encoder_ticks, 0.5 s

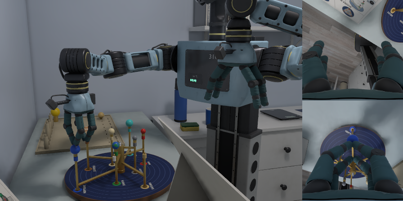R joints 85 9 -74 50 76 -99 127, 599 -86 172, 0 0 -100, 3 -100 0, 0, tips 19 -7 132, 19 6 132, -19 8 132, -19 -6 132. L joints 114 69 -85 120 -68 109 -35, 371 263 307, 0 0 -100, 0 -100 0, 112, tips 19 66 131, 19 -66 131, -19 -66 131, -19 66 131. Torso joints 721. Base. Camera 1007 615 448, -69 -70 -21, -71 70 0
3019,2155,1210,2617,2915,922,3496,0,19,-7,132,19,6,132,-19,8,132,-19,-6,132,3342,2831,1080,3415,1271,3283,1653,112,19,66,131,19,-66,131,-19,-66,131,-19,66,131,721,0,0,2048

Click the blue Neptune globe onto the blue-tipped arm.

3004,2156,1207,2618,2906,939,3496,0,19,0,129,19,-7,127,-19,-2,128,-19,5,128,3340,2827,1078,3409,1269,3282,1651,112,19,66,131,19,-66,131,-19,-66,131,-19,66,131,720,0,0,2048
